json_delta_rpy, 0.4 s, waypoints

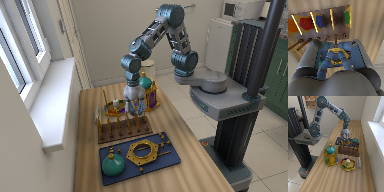R 525 39 153, 0 0 -100, -57 82 0, 23, tips 0 -21 157, 22 0 158, 0 21 157, -21 0 157. Base. Camera 664 800 730, -20 -82 -54, -96 28 -7

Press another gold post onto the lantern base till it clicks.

{"arm": {"position": {"x": 1.1, "y": -0.6, "z": -27.8}, "rotation": {"roll": 0.1, "pitch": -0.3, "yaw": -0.1}, "grip": 0.15, "thumb": {"thumb_x": 0.0, "thumb_y": -0.2, "thumb_z": 0.1}, "index": {"index_x": 0.6, "index_y": 0.0, "index_z": -0.7}, "middle": {"middle_x": 0.0, "middle_y": 0.5, "middle_z": -0.1}, "ring": {"ring_x": -0.8, "ring_y": 0.0, "ring_z": -0.8}}, "base": {"forward": -0.1, "left": 0.0, "turn_left": 0.0}}
